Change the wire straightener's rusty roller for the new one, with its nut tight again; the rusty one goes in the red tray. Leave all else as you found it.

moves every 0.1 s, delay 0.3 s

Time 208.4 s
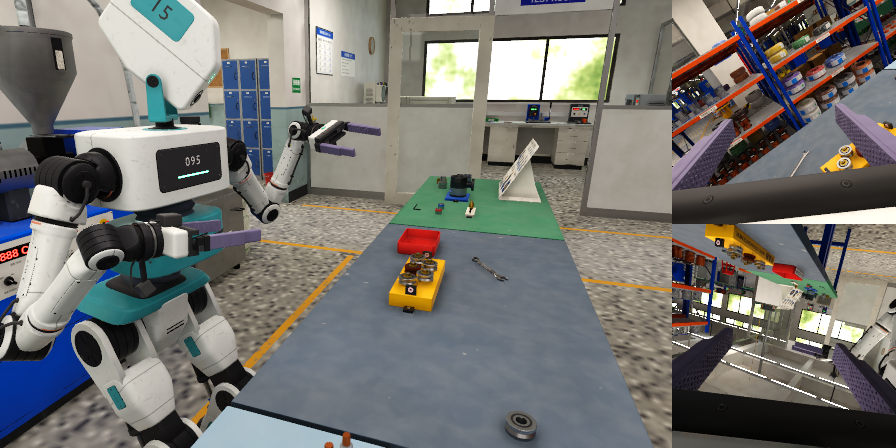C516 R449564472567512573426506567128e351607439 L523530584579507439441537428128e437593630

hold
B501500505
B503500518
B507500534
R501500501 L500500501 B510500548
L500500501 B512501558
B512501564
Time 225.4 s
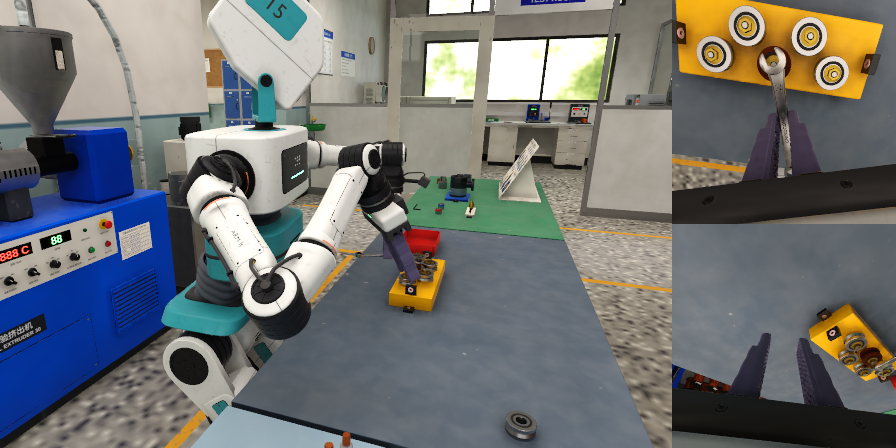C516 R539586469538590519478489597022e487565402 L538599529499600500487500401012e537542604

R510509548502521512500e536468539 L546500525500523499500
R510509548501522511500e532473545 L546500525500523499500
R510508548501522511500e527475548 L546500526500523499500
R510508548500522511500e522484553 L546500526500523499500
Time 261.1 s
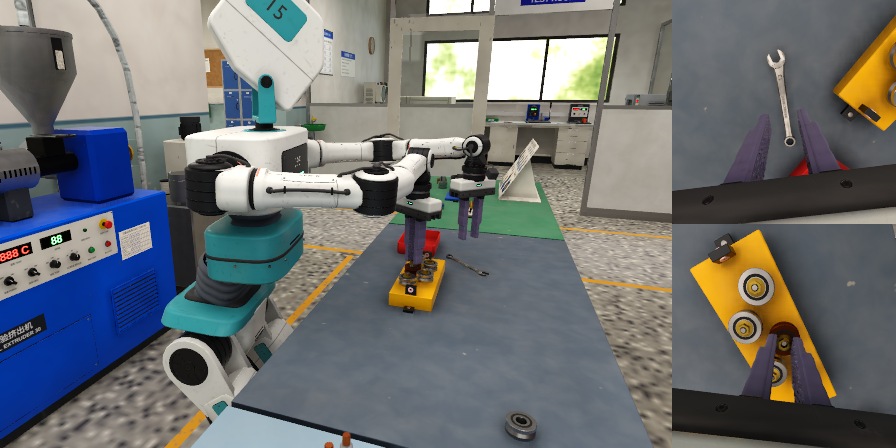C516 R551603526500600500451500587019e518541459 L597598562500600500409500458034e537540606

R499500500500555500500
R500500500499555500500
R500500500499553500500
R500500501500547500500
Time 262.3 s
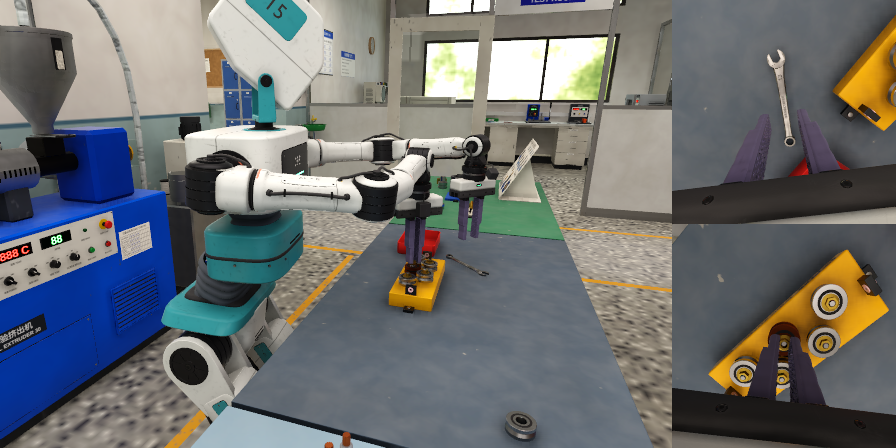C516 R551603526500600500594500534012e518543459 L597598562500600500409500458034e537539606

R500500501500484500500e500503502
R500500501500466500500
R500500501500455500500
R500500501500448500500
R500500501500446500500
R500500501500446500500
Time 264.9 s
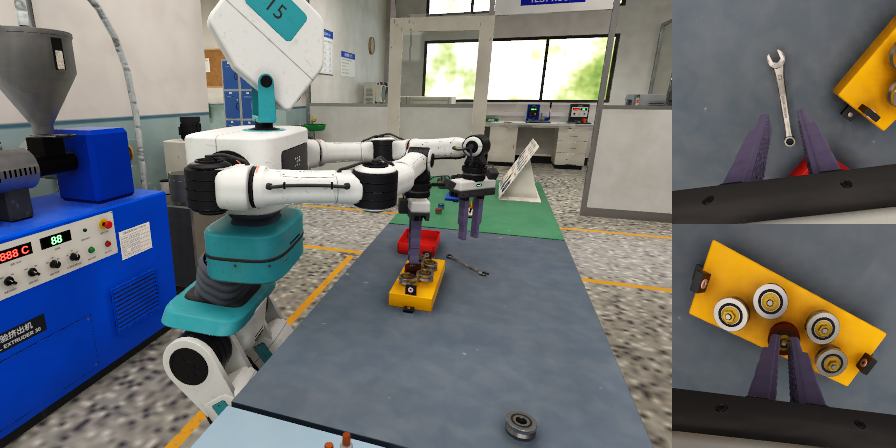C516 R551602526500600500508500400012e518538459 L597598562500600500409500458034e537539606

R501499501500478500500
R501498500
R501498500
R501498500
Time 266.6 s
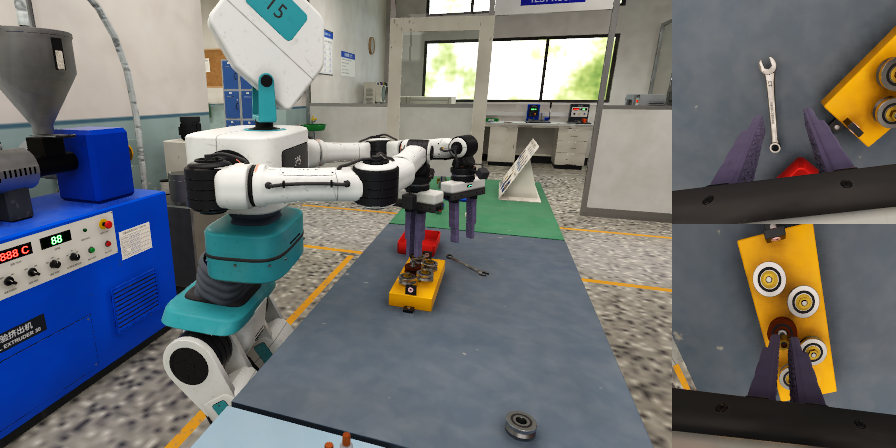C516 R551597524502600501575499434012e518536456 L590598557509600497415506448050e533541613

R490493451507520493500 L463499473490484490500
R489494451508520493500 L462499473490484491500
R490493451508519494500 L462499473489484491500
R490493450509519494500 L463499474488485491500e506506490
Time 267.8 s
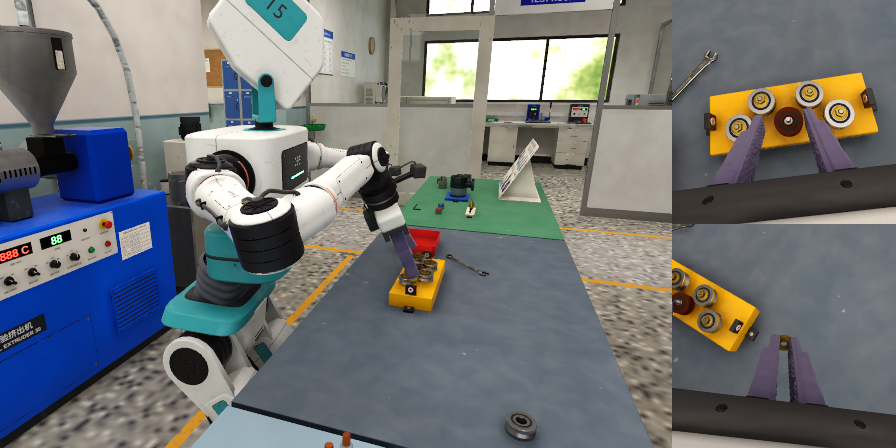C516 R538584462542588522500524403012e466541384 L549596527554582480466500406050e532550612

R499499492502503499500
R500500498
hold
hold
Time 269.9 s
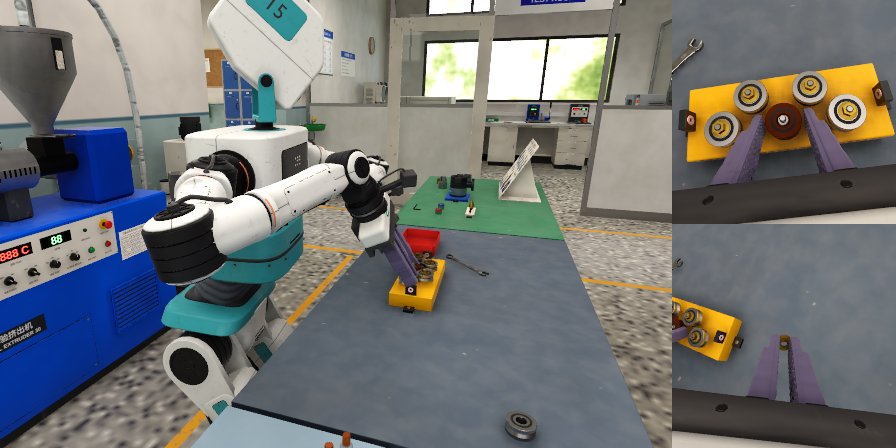C516 R536583451548584525489534407012e453540381 L551608526554582480466500406050e531557613

L500500500500500500490
L500500500500500500490
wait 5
L500497500
L500493500
L500486500e503490499
L500481500e504487499
L501478502500499500500
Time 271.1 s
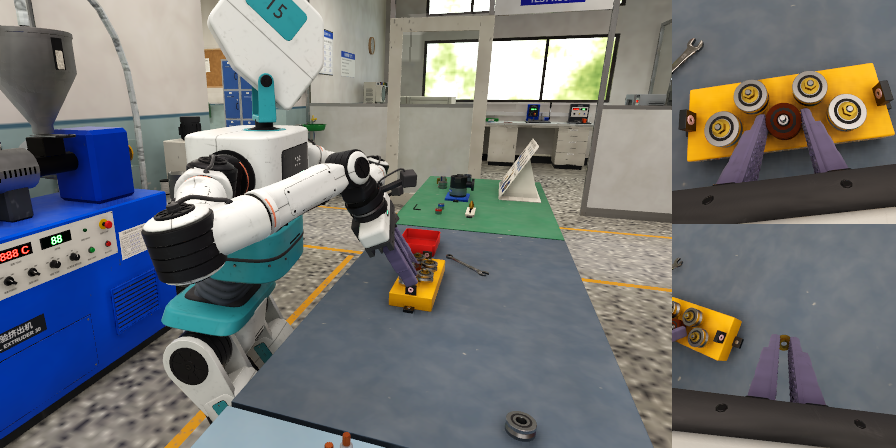C516 R536583451548584525489534407012e453540381 L551608526554582480466500406043e531556613

L503478506
L508482515500496500500
L513488526500493501500
L518495537500491501500
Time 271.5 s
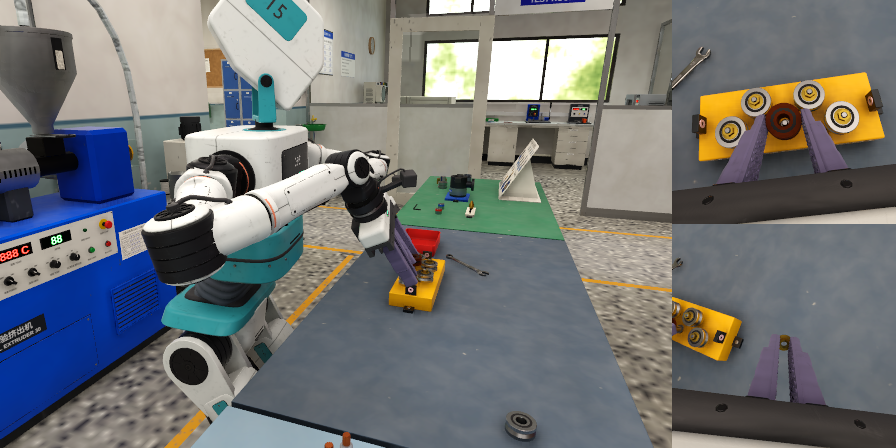C516 R536583451548584525489534407012e453540381 L552599526554582481467500406043e532550613

L520500546501490501500
L519502551501489501500
L518502554501488500500e467491535
L515502556501487500500e465489533
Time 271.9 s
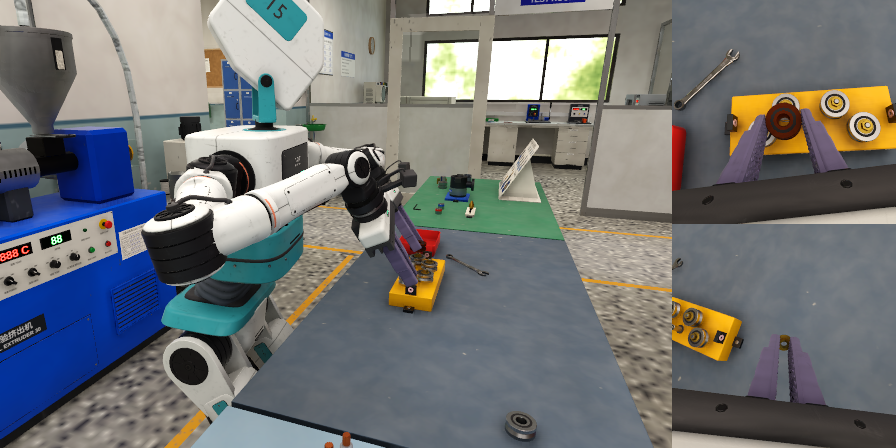C516 R536583451548584525489534407012e453540381 L558595540554583487477499403043e524547626

L511502556500488500500
L508503555500488499500
L506505555501488499500
L506507554501488499500
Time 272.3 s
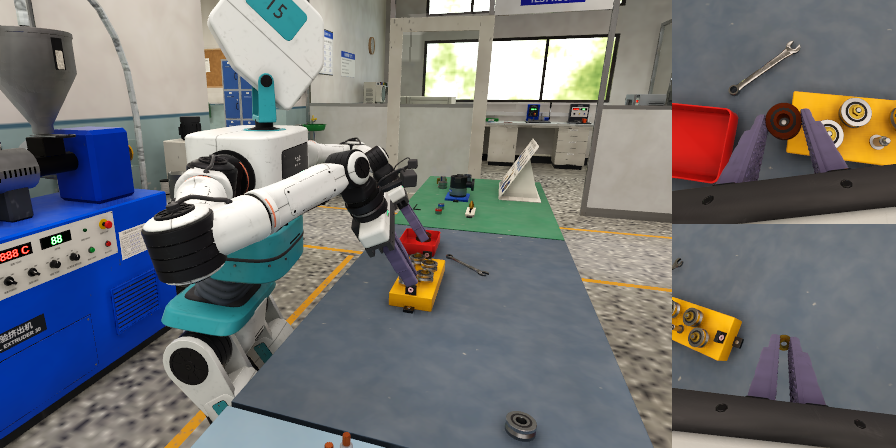C516 R536583451548584525489534407012e453541381 L565596564555584497495500400043e507543640

L506510551500488499500
L507511546500489499500
L507511540501491499500
L506508529501493499500
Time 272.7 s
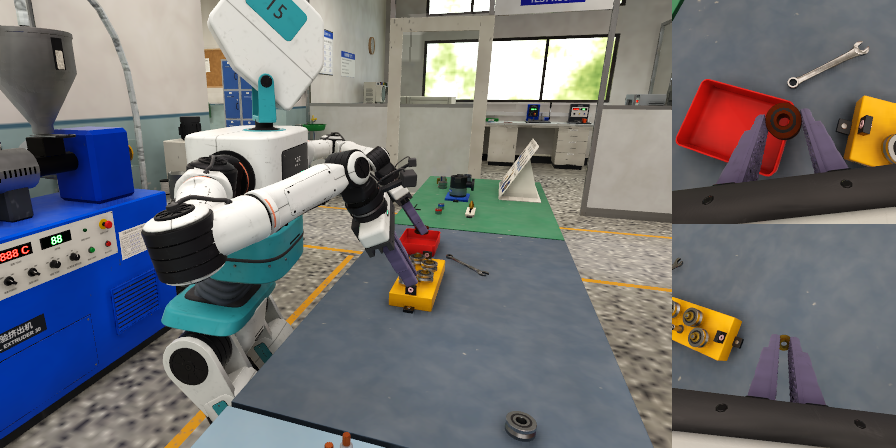C516 R536583451548584525489534407012e453541381 L568599586555583506511500401043e494541647

L504505518501495499500
L502502508
hold
hold
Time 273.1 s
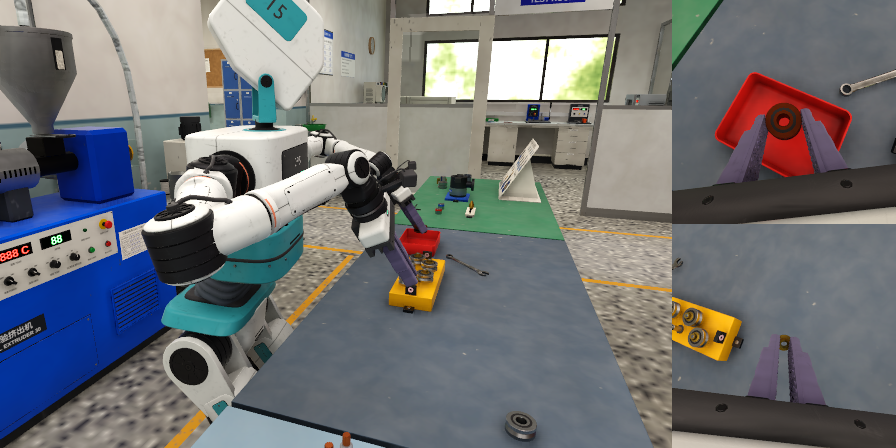C516 R536583451548584525489534407012e453541381 L571603603555582514525500403043e485538650

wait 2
L500502499
L500507499
L500512498499501500500
L500516497
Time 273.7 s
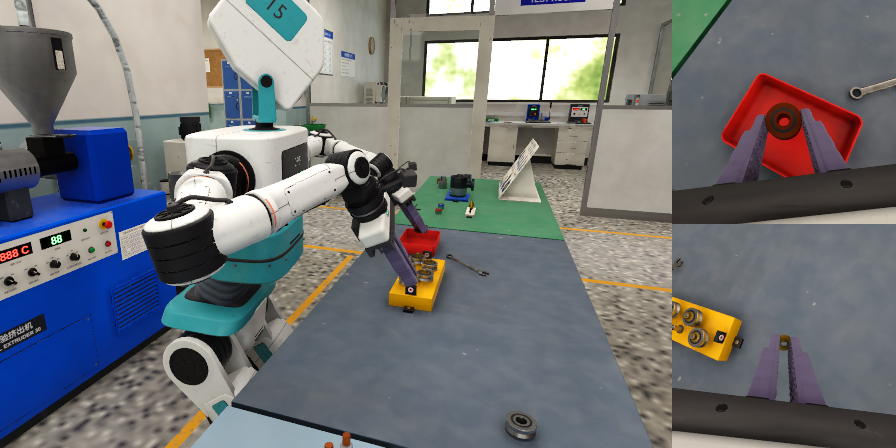C516 R536583451548584525489534407012e453541381 L571604605555582516527501404043e485538651

L499519498
L500518498
L499514499
L499510499
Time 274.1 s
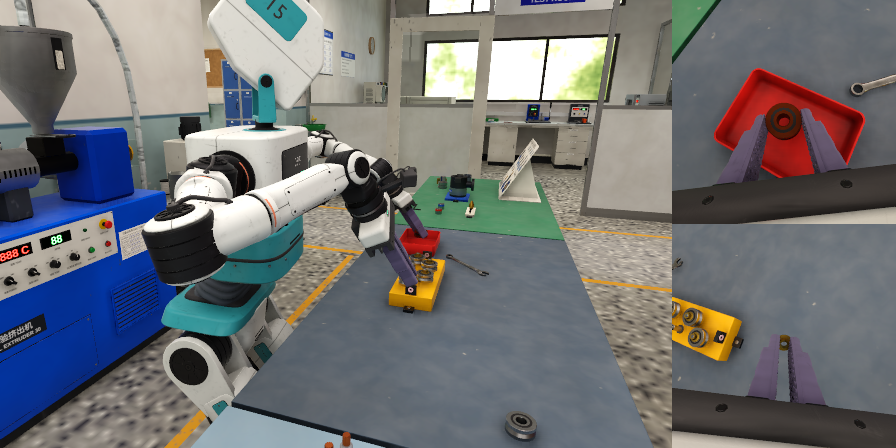C516 R536583451548584525489534407012e453541381 L571609605555582515526500404043e486539650

L500506499
L500503500
L500501500
hold
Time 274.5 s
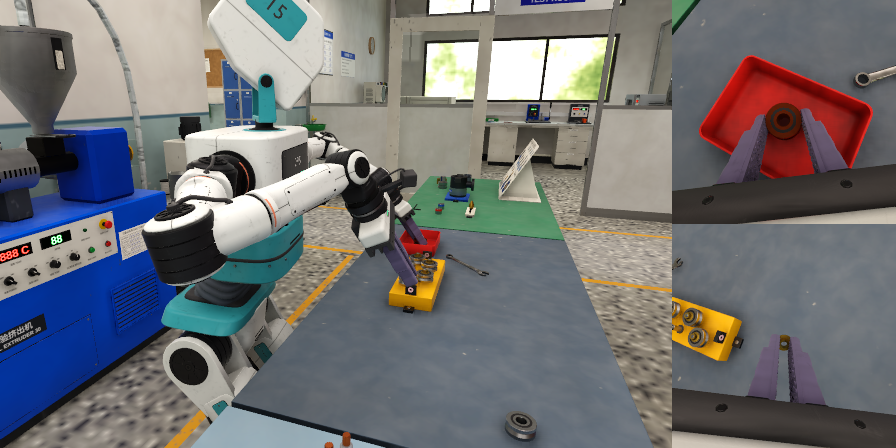C516 R536583451548584525489534407012e453541381 L571616604555582515526500404043e488541650

hold
L500500500500501500517
hold
hold
hold
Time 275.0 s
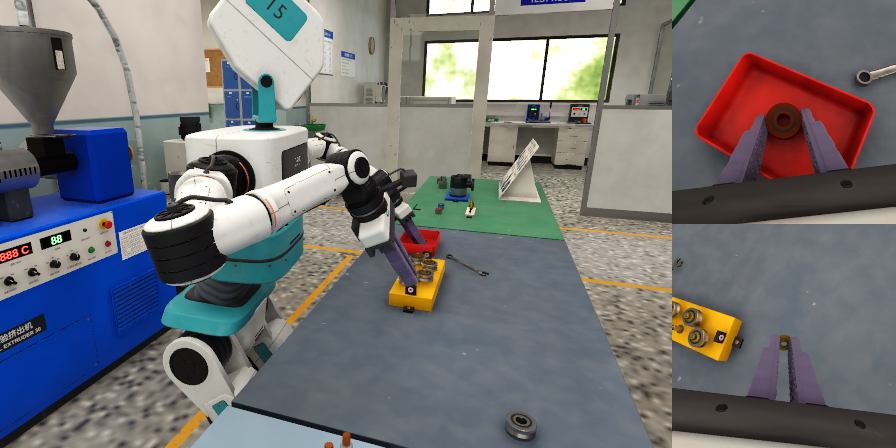C516 R536583451548584525489534407012e453541381 L571617604555582515526500404043e488541650

hold
hold
hold
L500497500
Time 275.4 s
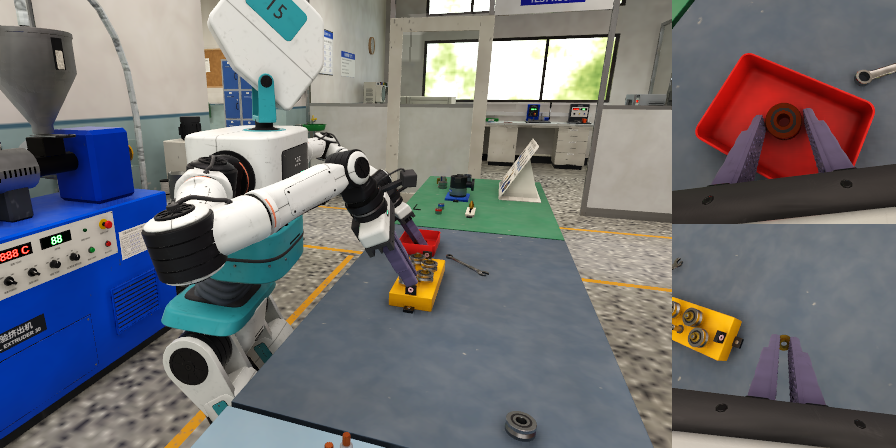C516 R536583451548584525489534407012e453541381 L571617604555582514525500403059e488541650

L500493500
L500488500
L500483499
L501479495
L503478488500502501504
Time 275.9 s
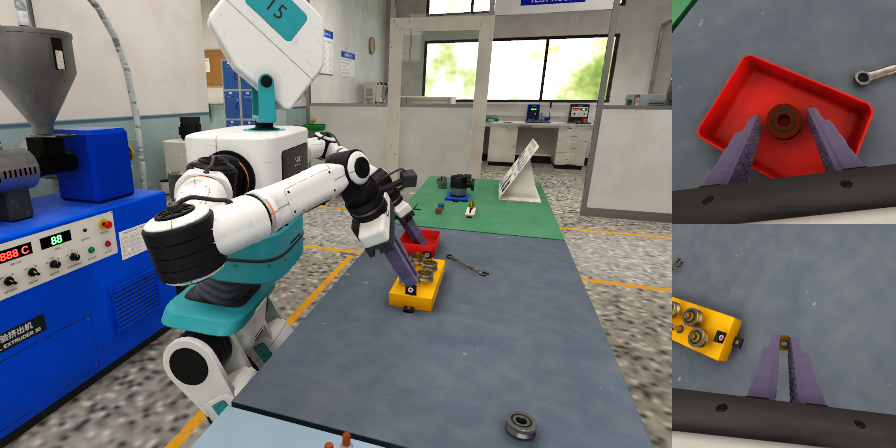C516 R536583451548584525489534407012e453541381 L571616604555582514525500403060e487540650

L505480476500505501500
L508482466500507501500
L510485457500508502500e535506486
L511488451500509503500
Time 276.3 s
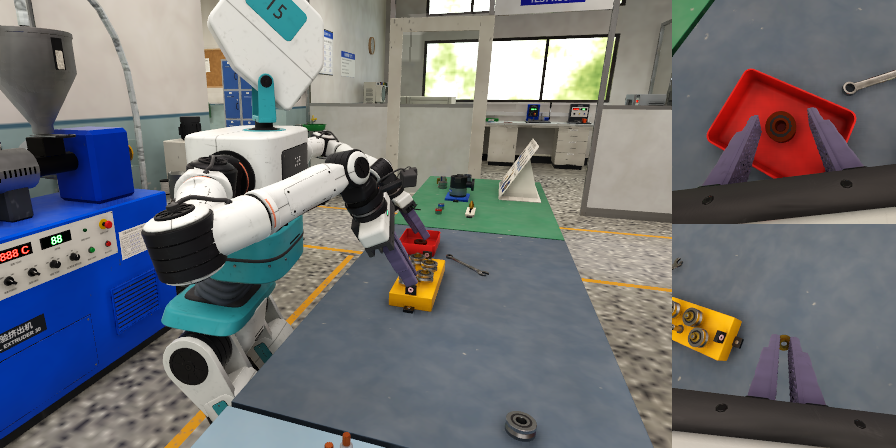C516 R536583451548584525489534407012e453541381 L572606600555582513523500403060e490540649

L512491449501510502500
L511495449500510501500
L511497448499510501500
L511498448500510501500
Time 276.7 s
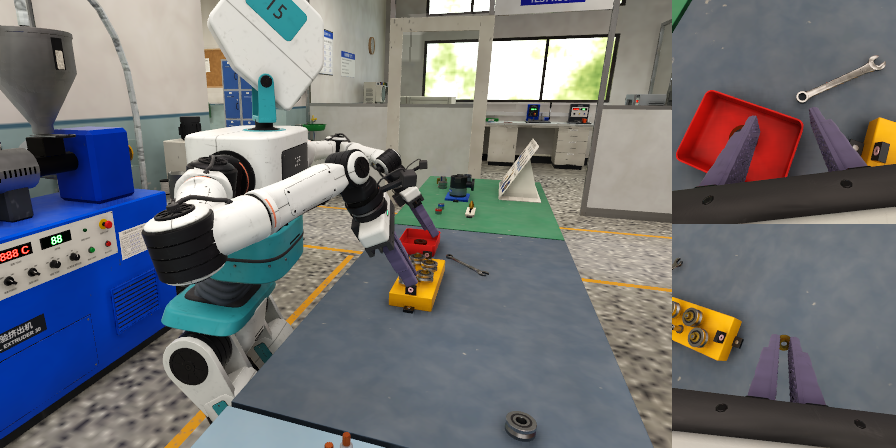C516 R536583451548584525489534407012e453541381 L576600583554584507512501401064e502542644

L512498447500510501500
L512498447499511501500
L511499447499511500500e525502467
L511499448499510500500e523498466
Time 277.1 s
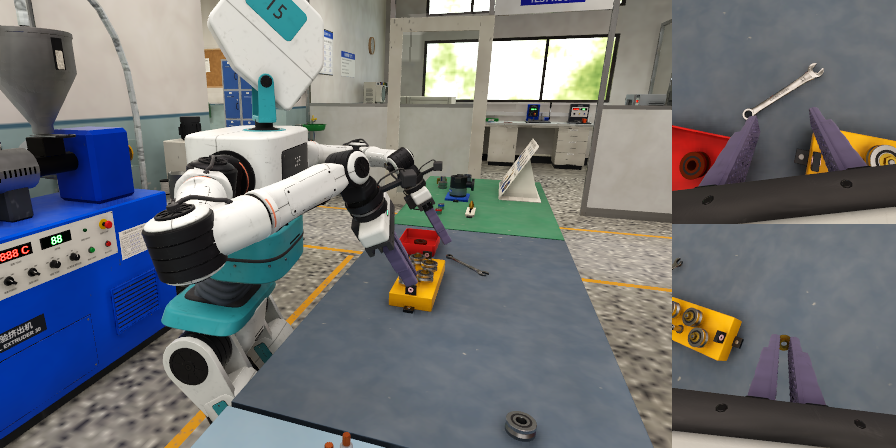C516 R536583451548584525489534407012e453541381 L581598560552585499496501400064e519546631

L512499448499510500500
L511499447499510499500
L511499447499510499500
L512498448499511499500
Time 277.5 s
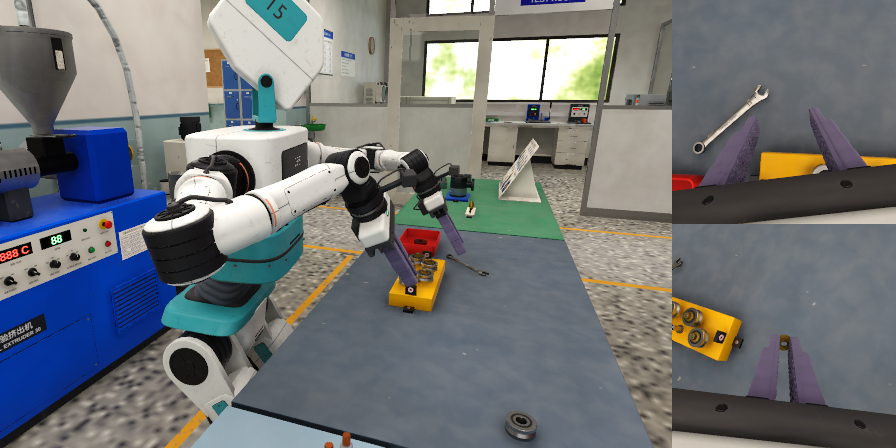C516 R536583451548584525489534407012e453540381 L586598536550586490481500402064e532547615

L512498448499511499500
L511498448499510498500
L511498447498510498500
L512498447498510498500
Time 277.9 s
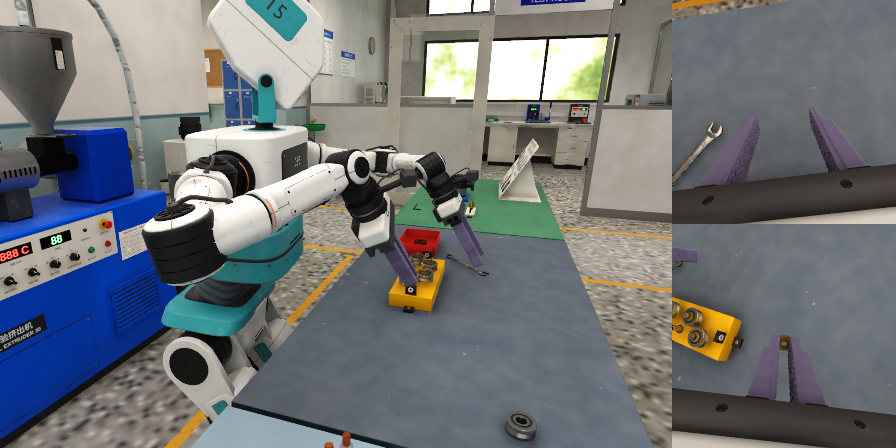C516 R536583451548584525489534407012e453540381 L592597510548586481463500407064e540548592

L512498448498510497500
L511498449498510497500
L511498453499509497500
L510498460499508497500
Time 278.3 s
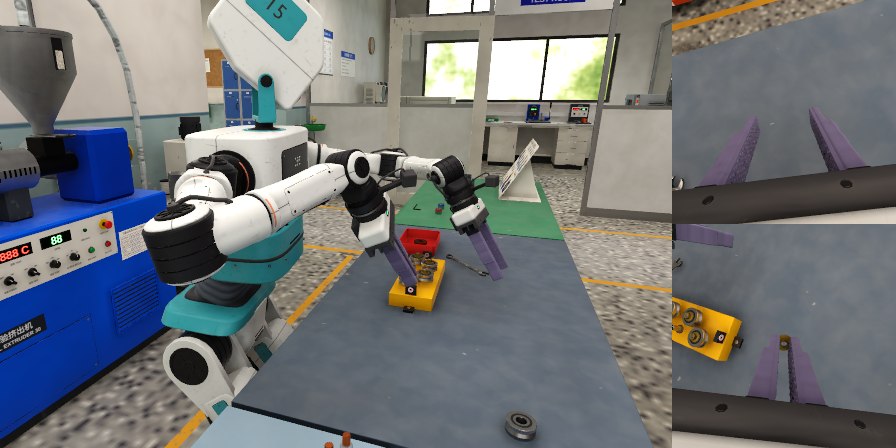C516 R536583451548584525489534407012e453540381 L598596486546584472449499414064e542547573

L507499471498506498500
L505499483498503499500
L503499493499501499500
L501500498
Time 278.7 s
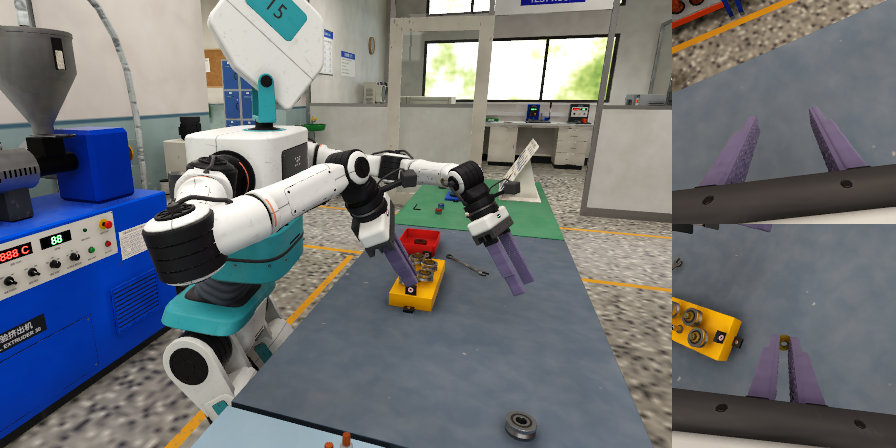C516 R536583451548584525489534407012e453540381 L602596466544583465438500421064e540546557

hold
hold
B499500499
B500500492
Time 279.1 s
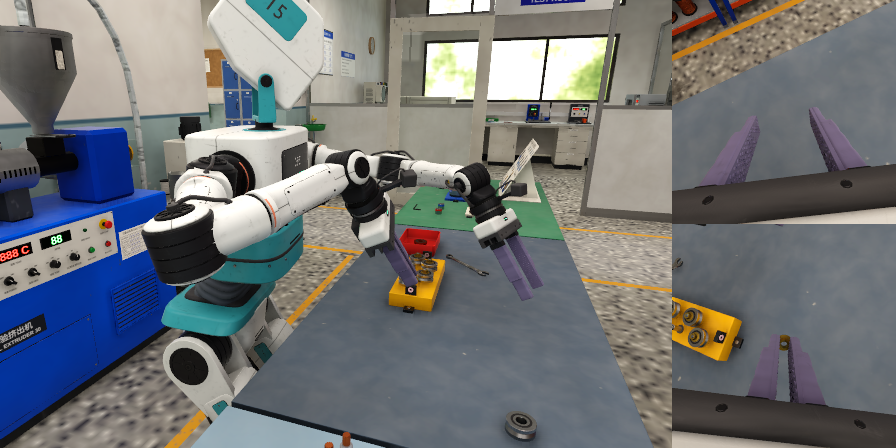C516 R536583451548584525489534407012e453540381 L603595463545582464437500422064e539546555

B503500478
R500500499 L500500499 B505500462
L500500498 B506500449
R499500499 B507499439
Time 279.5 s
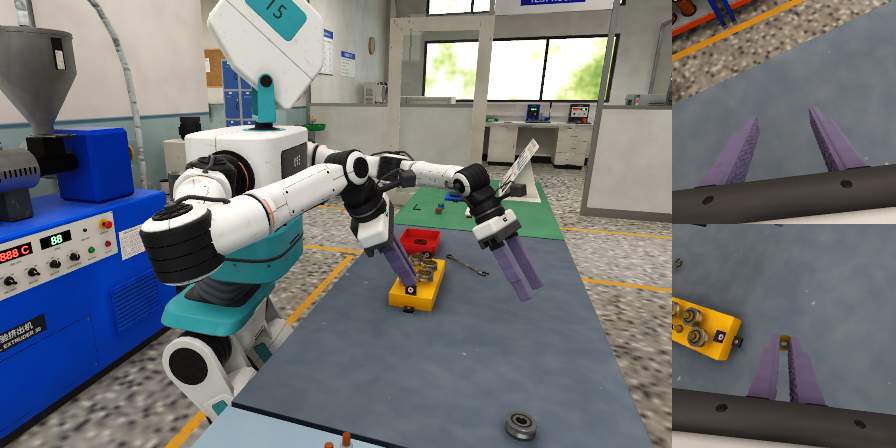C516 R535583449549584524487534407012e449540381 L602595460544582463436500423064e541546552

L499499499500501500500 B508499434
B508500432
R500500500500501500500 B508500434
B507500440
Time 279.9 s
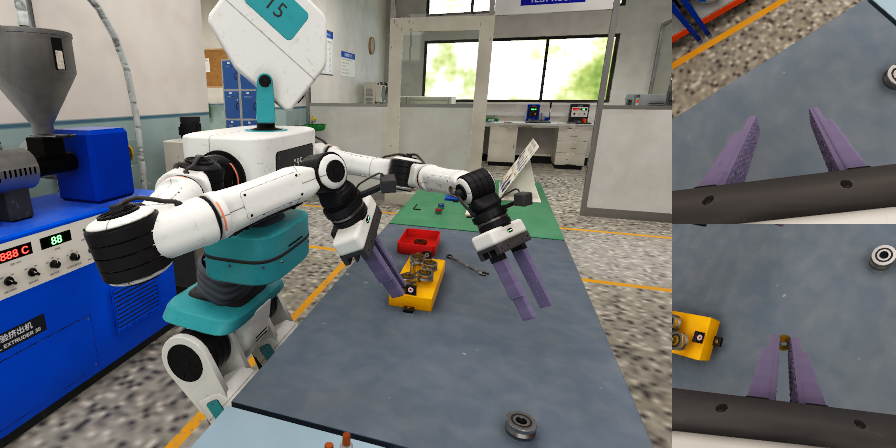C516 R527583436552584517474534410012e433540380 L594595437538582457426500433064e546546538

R500500500500500500500 B506499450
B505500463
L501500501 B503500478
R501500501
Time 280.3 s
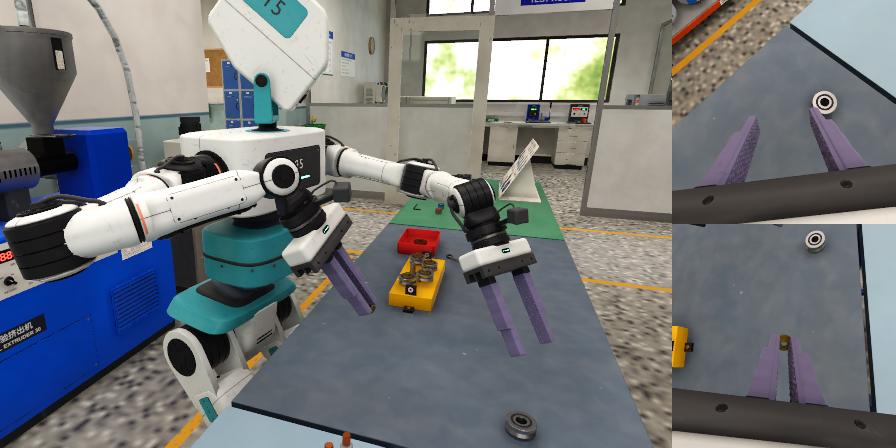C516 R511583419554584506456534417012e408540383 L578596407528582450413500450064e551546515

L501500502500499500500
hold
hold
hold
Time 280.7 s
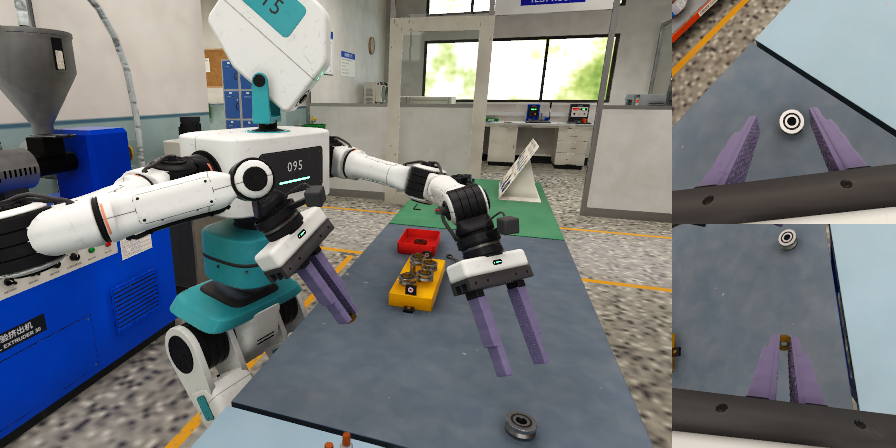C516 R505583413555584502450534421012e399540386 L570596396525582448410500457064e552546506

L500504499
L499509498
L498517495
L497523493
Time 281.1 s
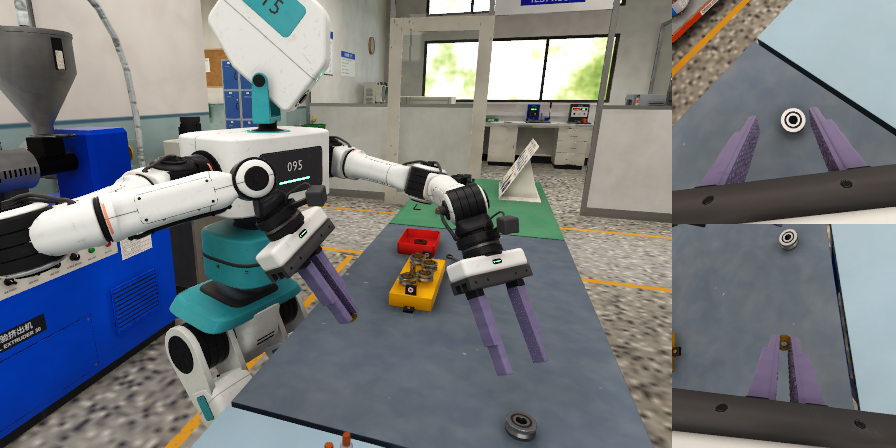C516 R505583414554584502450534420012e399540386 L570596397525582448410500456064e552546507

L498528493
L498529492
L499525494
L500521495
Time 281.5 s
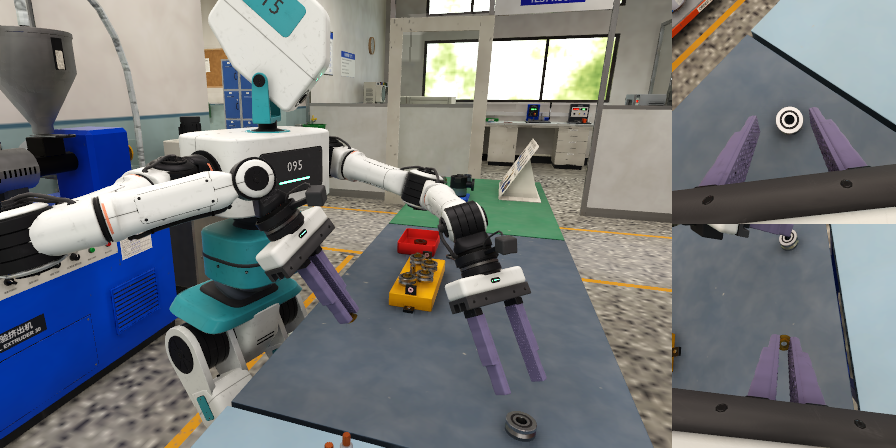C516 R505583414554584502450534420012e399540386 L569604394525582449410500456064e550549505

L501516496
L501512497499501500500
L501508499
L501505499500500500500
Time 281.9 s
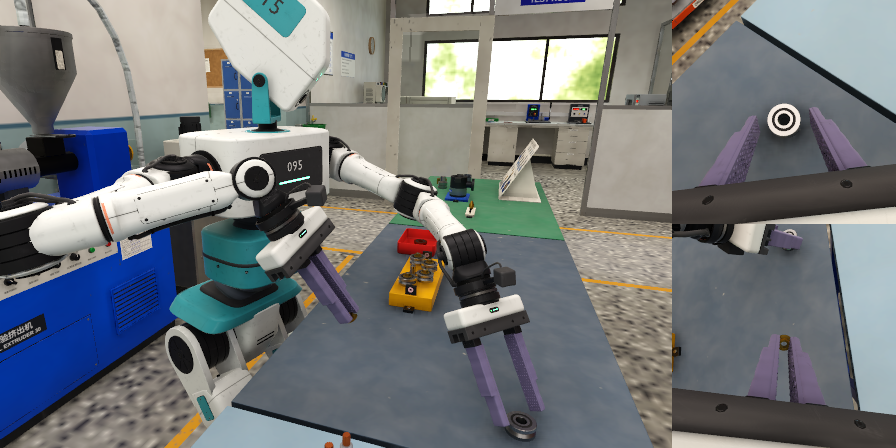C516 R505583414554584502450534420012e399540386 L569616391525582449410500456064e544555501

L500502499
hold
hold
hold
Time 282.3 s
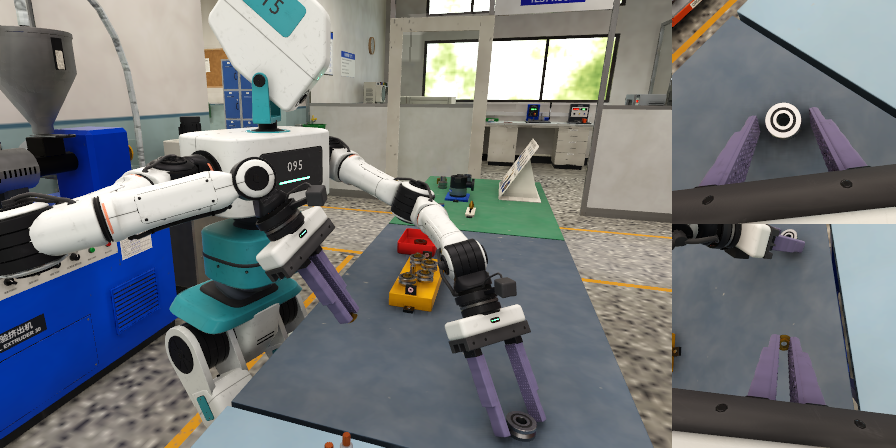C516 R505583414554584502450534420012e399540386 L570618391525582448410500457064e544556500

hold
hold
L501500500
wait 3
L500500500500500500460
L500500500500500500460
L500499500500500500460
hold
L500500500500500500460
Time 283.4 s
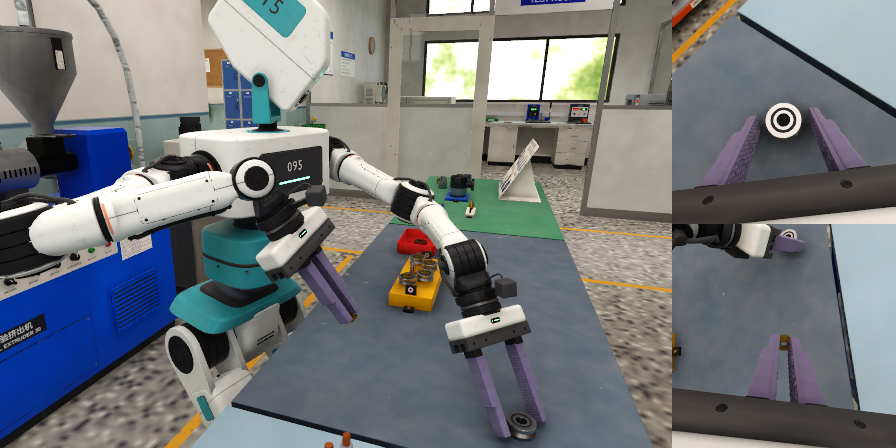C516 R505583414554584502450534420012e399540386 L570618391525582448410500457064e544556500

L500500500500500500490
L500500500500500500490
L500500500500500500490
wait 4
L500498501
L499494504
L497490511500499500500
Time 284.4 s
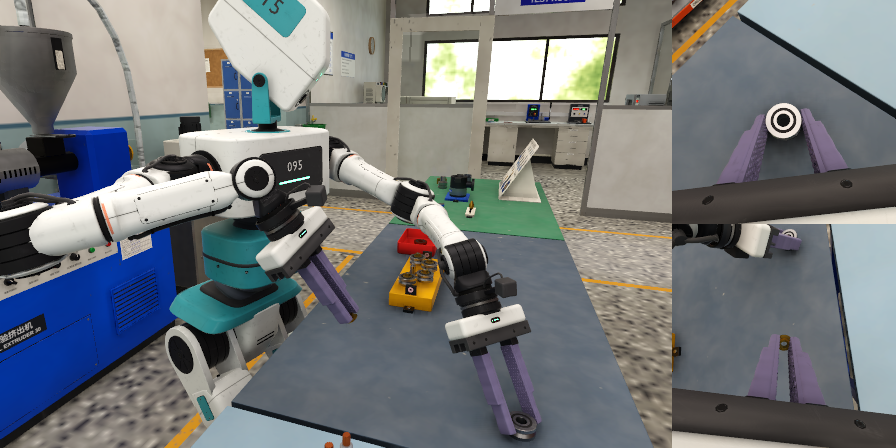C516 R505583414554584502450534420012e399540386 L570618391525582448410500457043e544556500

L495487520500498500500
L493486531500497500500
L491487540500495501500
L489487544501495501500
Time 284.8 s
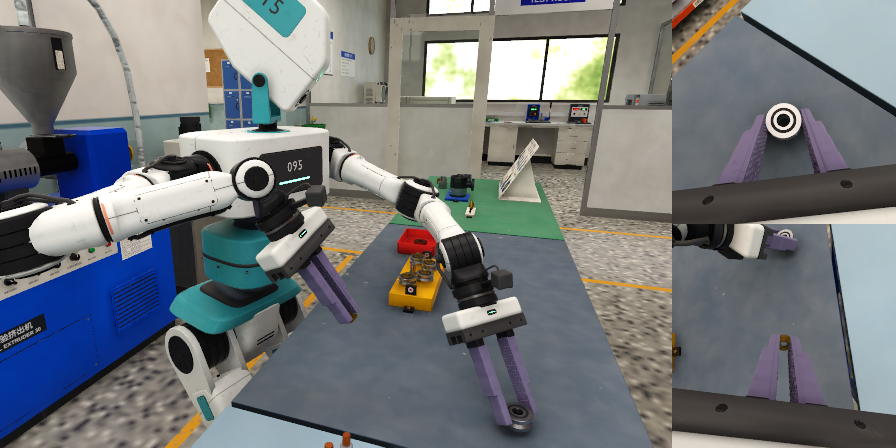C516 R505583414554584502450534420012e399540386 L569615395526582449410500456043e547555503

L488488546501495501500
L489488547501495500500
L489488547501495500500
L489488547501495501500
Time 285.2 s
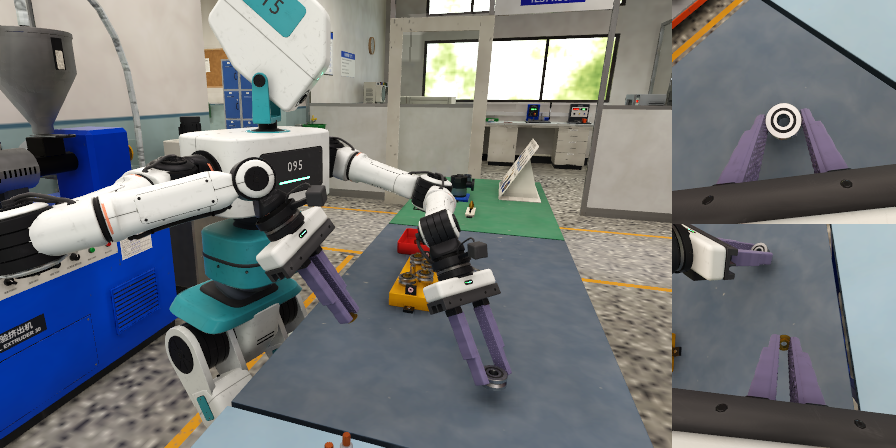C516 R505583414555584502450534420012e399540386 L564609412529582450414500450043e558555518

L489488547501494501500
L489488547501494500500
L488488546500495500500
L489489547500495500500
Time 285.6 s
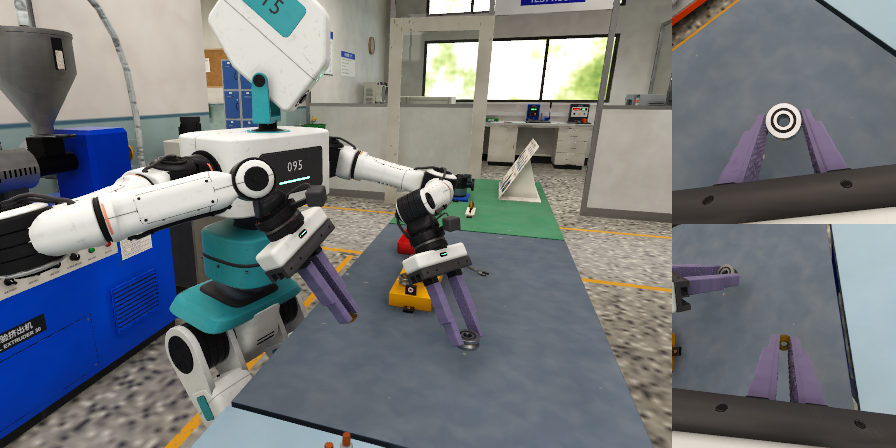C516 R505583414554584502450534420012e399540386 L559604433532582453418500443043e566554533

L489489546501495500500
L490490541501495500500
L492491534500495500500
L494494525e501493513
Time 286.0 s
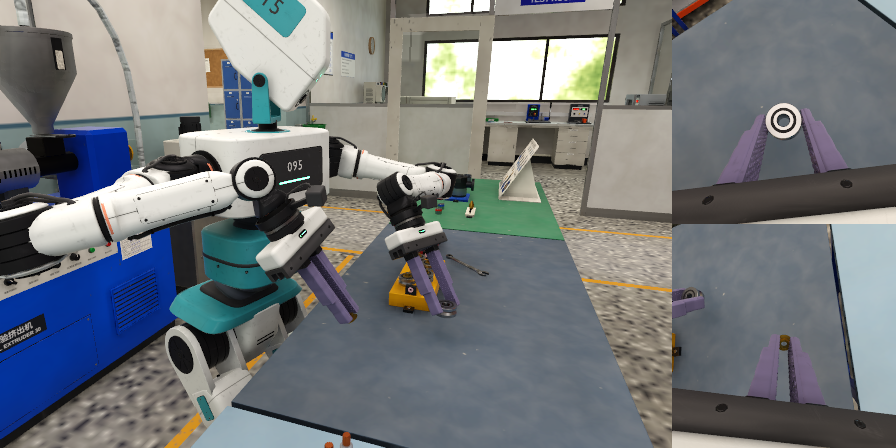C516 R505583414554584502450534420012e399540386 L554599454536582455422500437043e569553547

L496496515501498500500e502495508
L499498507e500499502
Le500499500
L500499500
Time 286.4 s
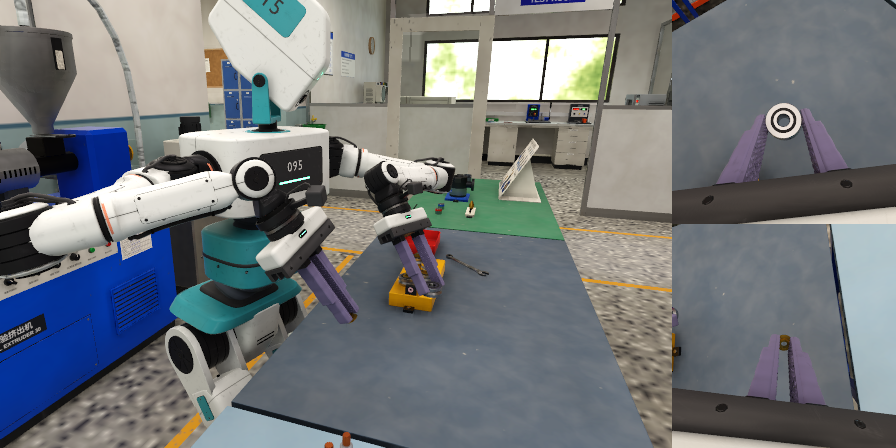C516 R505583414554584502450534420012e399540386 L550595468539582457426500432043e570550556

hold
hold
hold
B499500504
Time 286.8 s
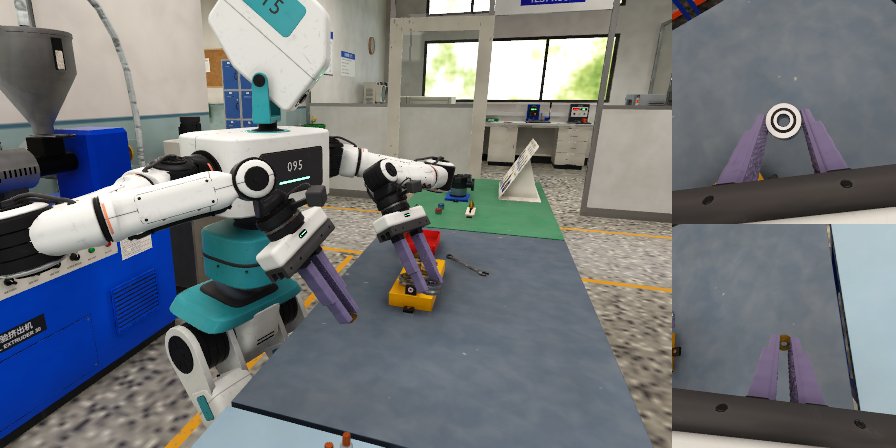C516 R505583414554584502450534420012e399540386 L550595469539582458427500432043e570550556

B498500514
B496500529
L500500501 B494500543
R501500501 B492500555
L500500501 B490499563
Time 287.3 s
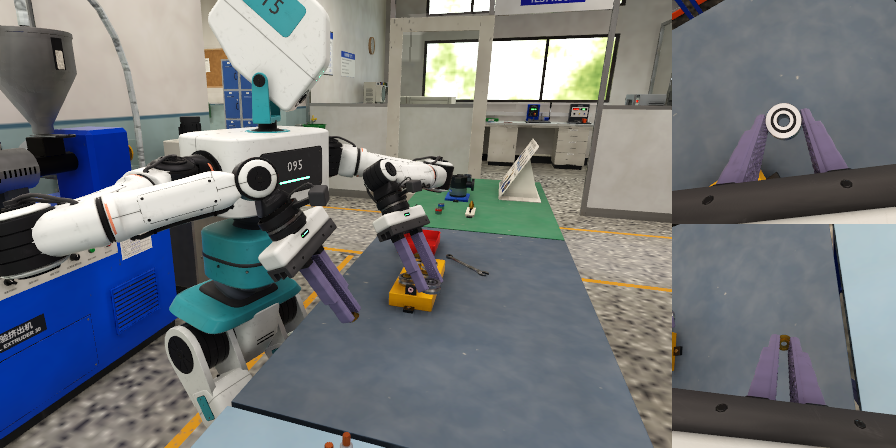C516 R507583416554584504452534419012e405540384 L551595472540582459429500430043e567550562

B490499568
L500499501 B490499569
B490500567
B491500561
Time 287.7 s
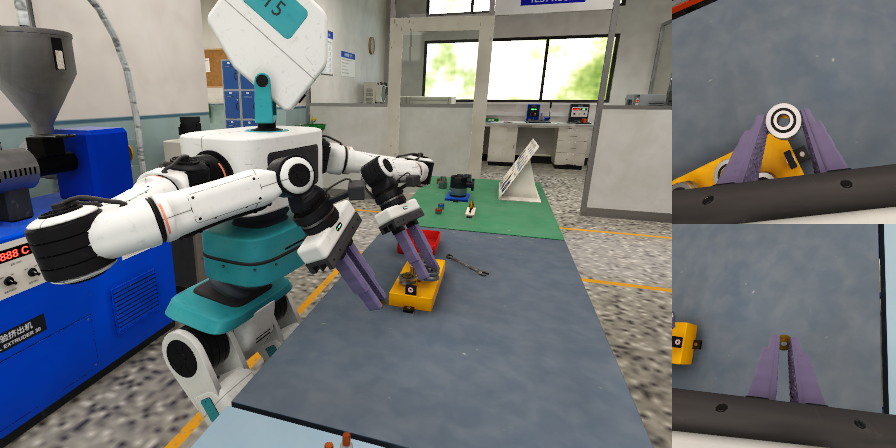C516 R520583428553584512465534413012e421541381 L554596490546582466440500420043e558550580

B492499552
B494499541
B496500527
L500500499 B499500512
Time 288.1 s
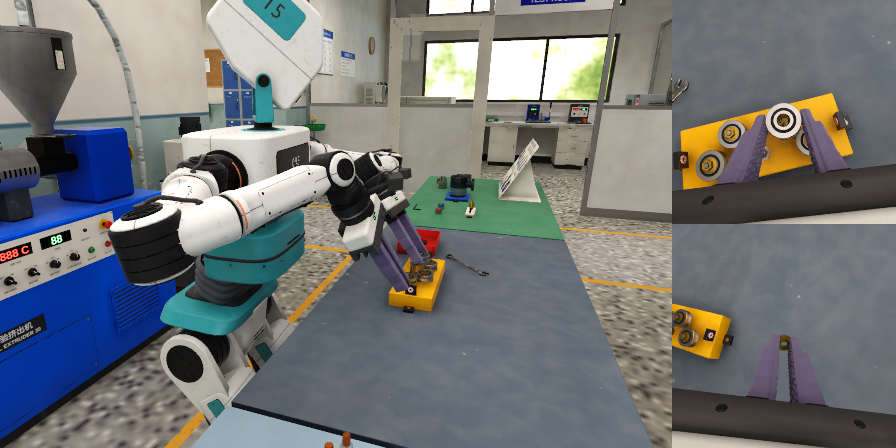C516 R533583449549584523486534407012e450541382 L553595518552582477459500409043e534550608

R499500499 L500500498
hold
hold
hold
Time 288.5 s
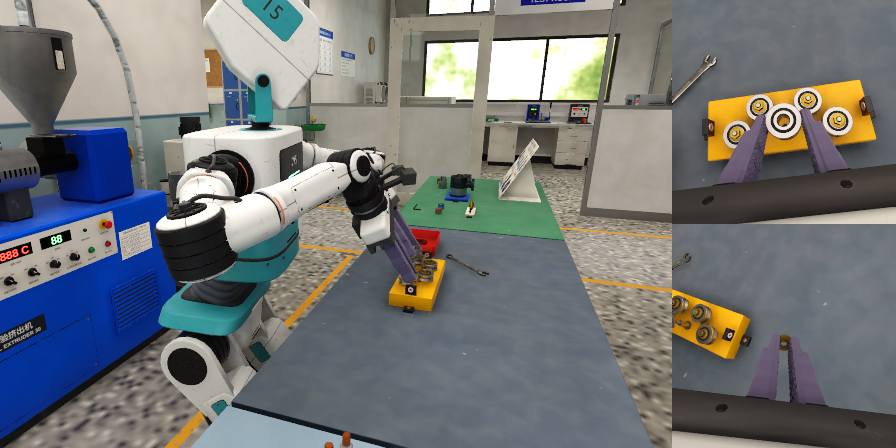C516 R537583456547584527492534406012e456540382 L551595526554582480466500406043e529550612

hold
hold
L500501500
L500503501
